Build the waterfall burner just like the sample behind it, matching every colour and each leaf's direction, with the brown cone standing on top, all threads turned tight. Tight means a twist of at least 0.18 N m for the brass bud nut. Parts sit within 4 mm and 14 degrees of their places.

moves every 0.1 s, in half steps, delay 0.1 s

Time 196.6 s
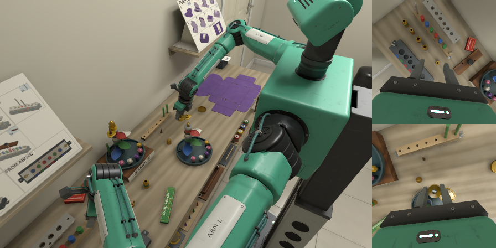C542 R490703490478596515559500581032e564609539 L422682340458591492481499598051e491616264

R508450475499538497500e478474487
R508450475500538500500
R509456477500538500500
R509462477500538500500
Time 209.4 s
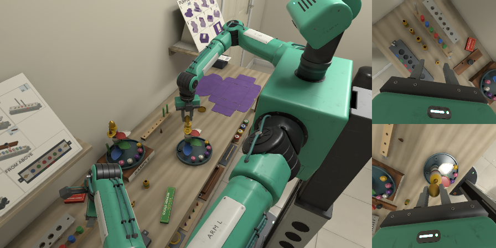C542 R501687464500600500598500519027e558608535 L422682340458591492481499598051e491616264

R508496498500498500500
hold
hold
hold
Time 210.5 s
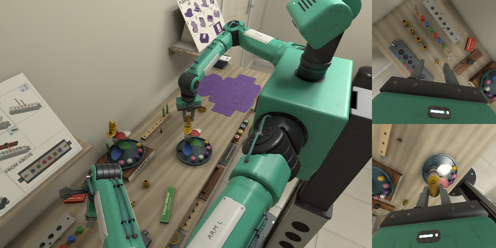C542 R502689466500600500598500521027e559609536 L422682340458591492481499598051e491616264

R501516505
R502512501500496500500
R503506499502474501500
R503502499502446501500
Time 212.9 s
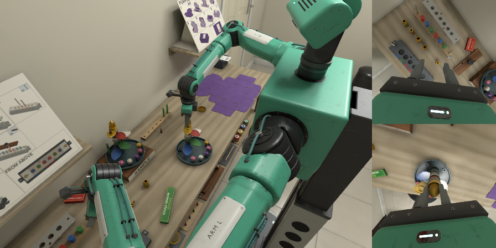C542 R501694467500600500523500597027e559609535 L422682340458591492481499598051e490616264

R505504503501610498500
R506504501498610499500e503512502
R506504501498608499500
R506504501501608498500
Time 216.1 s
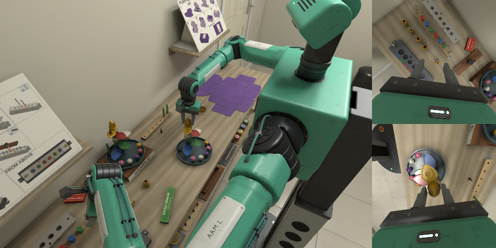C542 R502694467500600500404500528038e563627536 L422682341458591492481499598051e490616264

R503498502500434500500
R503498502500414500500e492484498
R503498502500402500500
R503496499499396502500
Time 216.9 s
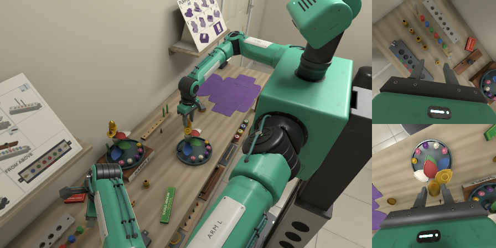C542 R502694467500600500443500418038e562621536 L422682340458591492481499598051e491616264

R502498504499396502500
R502498501500396500500
R503498499502398501500e492484498
R502498501501398503500
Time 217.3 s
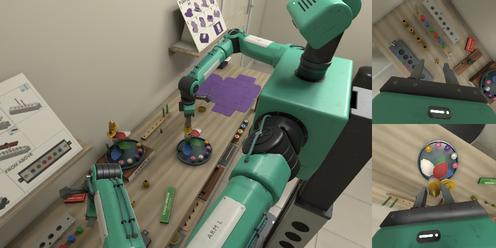C542 R502694467500600500519500402038e561618536 L422682340458591492481499598051e491616264

R502498501500396500500
R502498501500396500500e491488495
R502498501500398500500
R503498499499398502500e495488497
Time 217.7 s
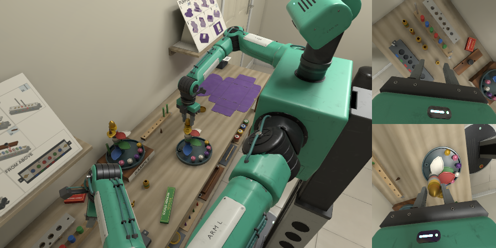C542 R502694467500600500583500444038e560615536 L422682340458591492481499598051e491616264

R503500499499396502500
R502498501501396503500
R503498502502398501500e491484495
R503498499500396500500
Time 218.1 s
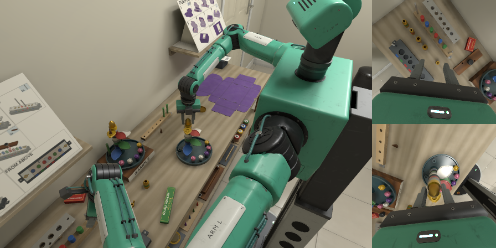C542 R502694467500600500598500519038e560612536 L422682340458591492481499598051e491616264

R503498499500396500500
R502498501499398502500e497490498
R502498501499398502500
R504498500500396500500
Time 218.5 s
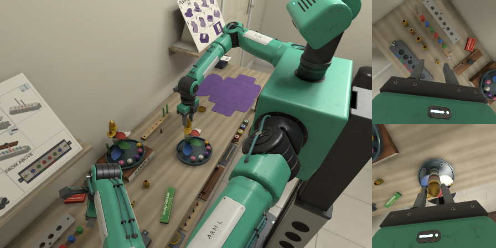C542 R502694467500600500556500583038e559609535 L422682340458591492481499598051e491616264

R504500500500398500500e494492499
R502500501499396502500
R502498501499406502500
R503498502501422503500e498488499
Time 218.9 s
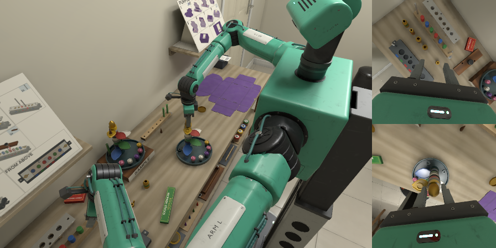C542 R502694467500600500481500598038e558607535 L422682340458591492481499598051e491616264

R503498502502448501500
R503498499500478500500
hold
hold
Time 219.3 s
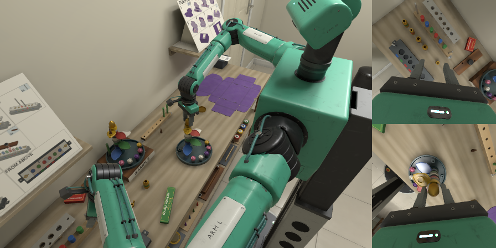C542 R502694467500600500444500583038e557606534 L422682340458591492481499598051e491616264

R503498502500500500495
hold
R503500499500500500495
R503500499
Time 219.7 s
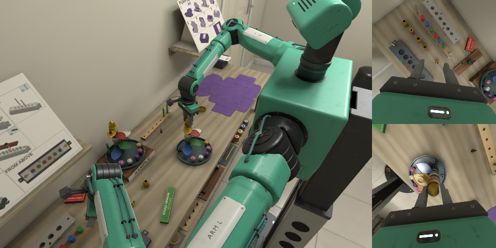C542 R502694467500600500444500583033e558606535 L422682340458591492481499598051e491616264

R502498501500500500495
R503498502
R503498502500500500495
hold
R503498502500514500495
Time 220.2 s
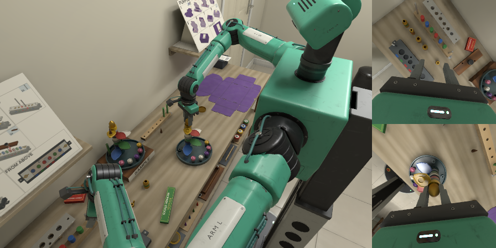C542 R502694467500600500444500583027e557606534 L422682340458591492481499598051e491616264

R503498502500540500500
R503498502500566500500
R503498502500588500500
R503498502500600500500e500508500
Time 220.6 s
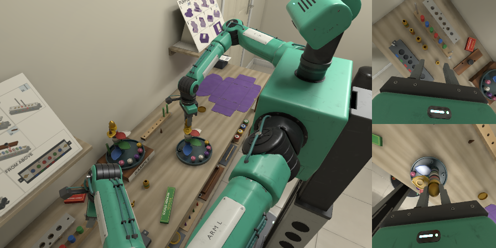C542 R502694467500600500469500595027e558607535 L422682340458591492481499598051e491616264

R503498502500604500500
R503498502500604500500
R503498502500604500500e502512501
R503498502498602499500
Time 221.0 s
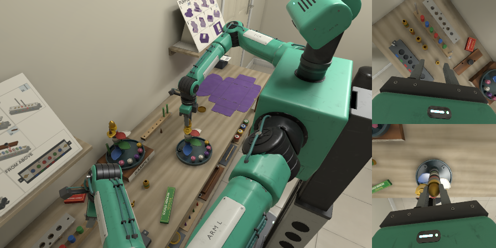C542 R502694467500600500544500590027e559609535 L422682340458591492481499598051e491616264

R503498502498604499500e502508501
R503498502500604500500
R503498502501604498500
R503498502501602498500e500510500
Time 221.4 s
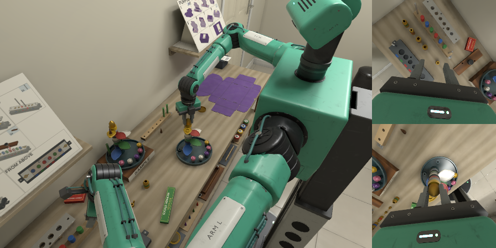C542 R502694467500600500595500532027e559611536 L422682340458591492481499598051e491616264

R503498502500602500500
R503498502500604500500
R503500502498604499500e499512497
R503500502498604499500
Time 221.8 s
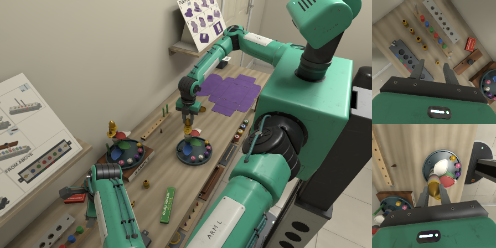C542 R502694467500600500590500456027e560615536 L422682340458591492481499598051e490616264

R503500502499602497500
R503500502499602497500
R503500502500604500500e502510501
R503500502500604500500
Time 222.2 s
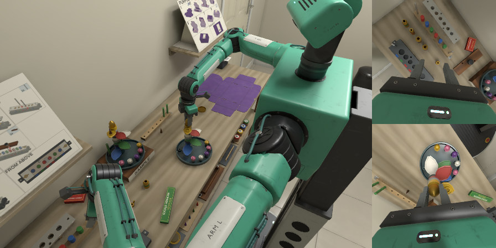C542 R502694467500600500532500405027e561618536 L422682340458591492481499598051e490616264

R503500502498604499500
R503500502498602499500
R503500502500604500500e501512498
R503500502500604500500
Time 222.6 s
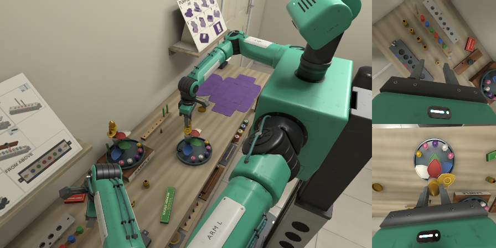C542 R502694467500600500456500410027e562621536 L422682340458591492481499598051e490616264

R503500502500604500500
R503500502500604500500e503516499
R503500502498604499500
R503500502498594499500
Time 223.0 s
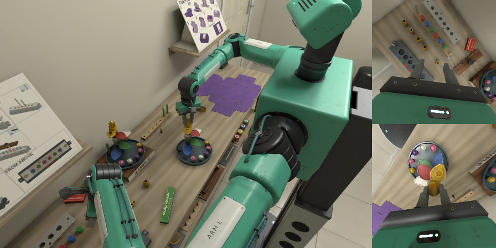C542 R502694467500600500405500469027e563624536 L422682340458591492481499598051e490616264

R503500502501578498500
R503500502501552498500e497502498
R503500502500522500500
hold
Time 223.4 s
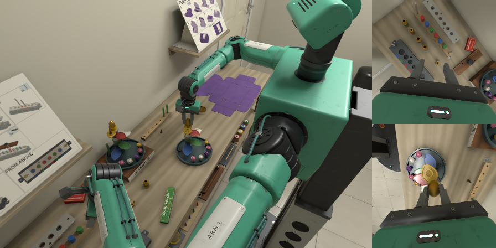C542 R502694467500600500403500525027e563627536 L422682340458591492481499598051e490616264

hold
R503500502500500500511
hold
R503500502500498500500
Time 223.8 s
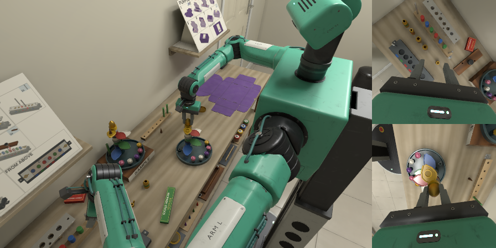C542 R502694467500600500404500528028e563626536 L422682340458591492481499598051e490616264

hold
R503498499500494500500
R503498499500474500500
R503498499500448500500
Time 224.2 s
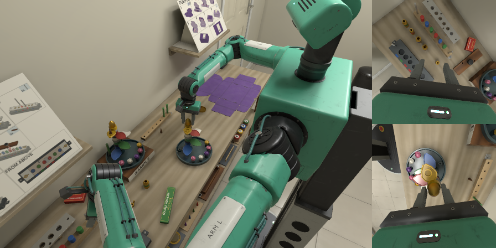C542 R502694467500600500403500526038e563626536 L422682340458591492481499598051e491616264

R503498502500422500500
R503498502499404502500e494482499
R502498501499398502500
R503498499500396500500
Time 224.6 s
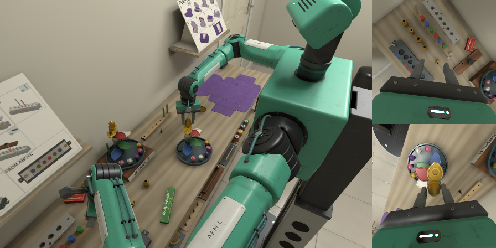C542 R502694467500600500404500472038e563624536 L422682340458591492481499598051e491616264

R503498499500396500500e490484497
R502498501499398502500
R503498502499398502500
R503496502502396501500e494484499
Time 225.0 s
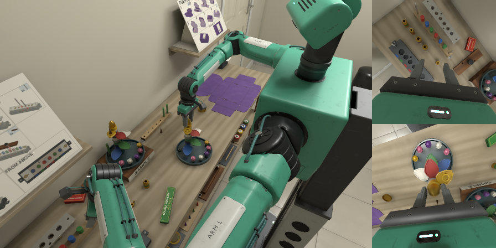C542 R502694467500600500452500412038e562621536 L422682340458591492481499598051e491616264

R504498500502396501500
R503498499500396500500e494484499
R502498501500396500500
R502498501500398500500
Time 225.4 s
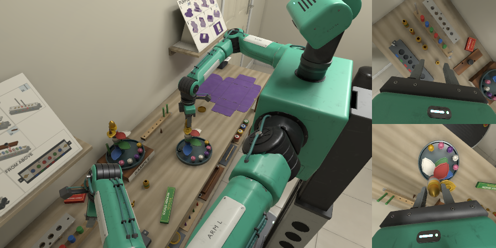C542 R502694467500600500528500404038e561617536 L422682340458591492481499598051e491616264

R503498499499398502500e493488496
R503498499499396502500
R503498502500396500500e491484495
R503500502500396500500
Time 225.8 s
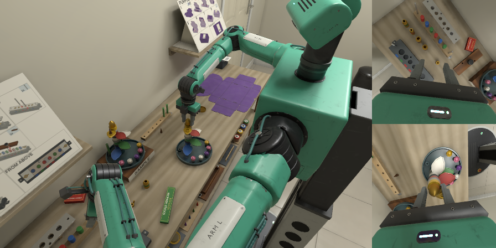C542 R502694467500600500588500452038e560614536 L422682340458591492481499598051e491616264

R503498499499396502500
R503498499501398503500e495490497
R502498501501398503500
R502498501500396500500
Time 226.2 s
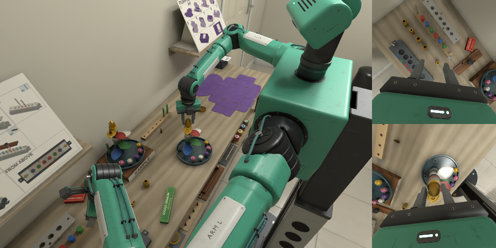C542 R502694467500600500596500528038e559612536 L422682340458591492481499598051e491616264

R503498502500396500500e493484496
R503498502499398502500
R503498499499398502500
R504500500500396500500
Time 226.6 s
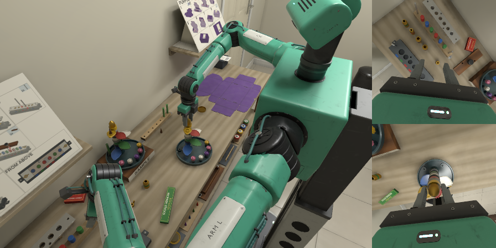C542 R502694467500600500548500588038e559609535 L422682340458591492481499598051e491616264

R502498501502396501500e495490497
R502498501501400503500
R503498499499414502500e497488498
R504500500500434500500
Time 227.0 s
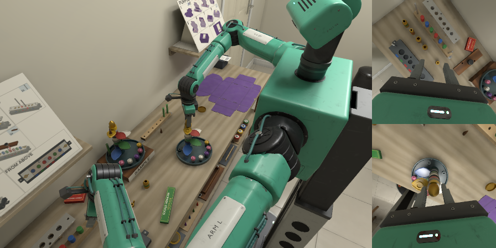C542 R502694467500600500472500596038e558607535 L422682340458591492481499598051e491616264

R502498501500464500500
R503500499500488500500
hold
R503498502500500500495
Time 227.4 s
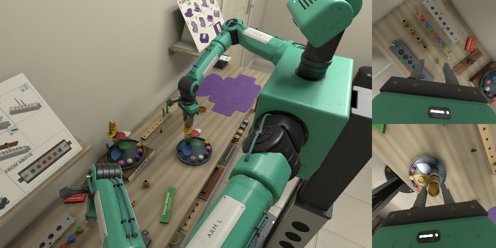C542 R502694467500600500444500583038e557606534 L422682340458591492481499598051e490615264

hold
hold
R503498499500500500495
hold
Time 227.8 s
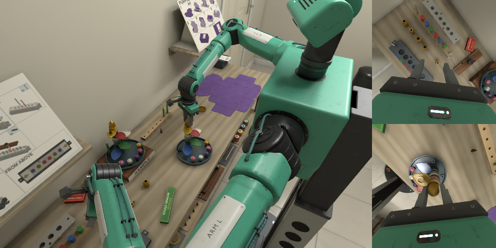C542 R502694467500600500444500583033e557606535 L422682340458591492481499598051e490615264

R502498501499500502495
hold
R502500501500500500495
R502500501500504500500
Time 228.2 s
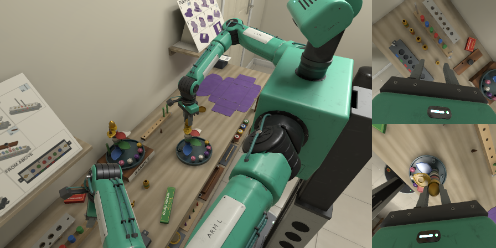C542 R502694467500600500444500583027e558606535 L422682340458591492481499598051e490615264

R502500501500526500504
R502500501500554500500
R502500501500578500500
R502500501500594500500e499508502
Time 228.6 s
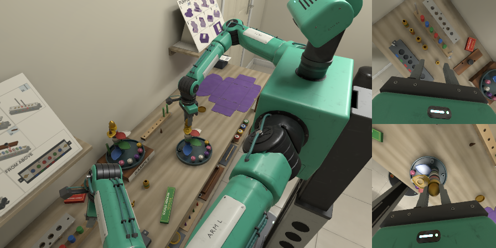C542 R502694467500600500462500592027e558607535 L422682340458591492481499598051e490615264

R502500501500604500500
R503500502500604500500
R503500502498604499500e502506501
R503500502498604499500
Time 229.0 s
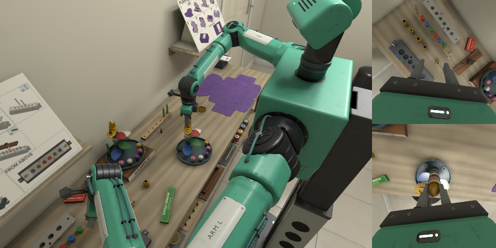C542 R502694467500600500535500594027e558609535 L422682340458591492481499598051e490616264

R502500501500604500500
R503500502500604500500
R503500502500604500500e502512501
R503500502500604500500
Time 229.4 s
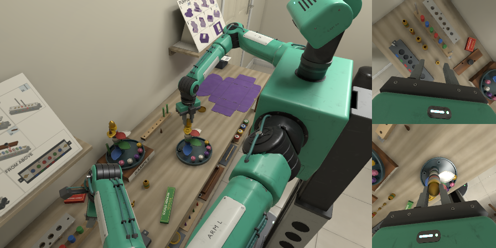C542 R502694467500600500591500542027e559611536 L422682340458591492481499598051e490616264

R503500502498604499500
R503500502498604499500e502510501
R503500502501604498500
R503500502501604498500
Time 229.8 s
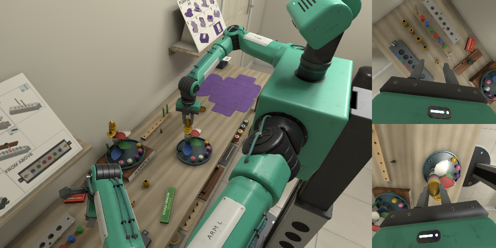C542 R502694467500600500594500465027e560614536 L422682340458591492481499598051e491617264

R503500502500604500500
R503500502498604499500e503516499
R503500502498604499500
R503500502500602500500
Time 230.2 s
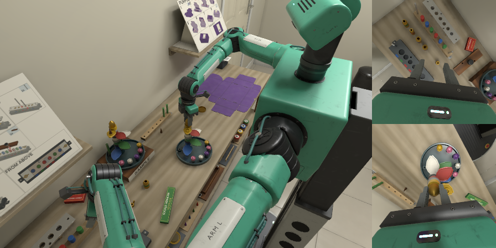C542 R502694467500600500541500409027e561617536 L422682340458591492481499598051e491616264

R503500502500604500500e499512497
R503500502498604499500
R503500502498602499500
R503500502500602500500e501514498
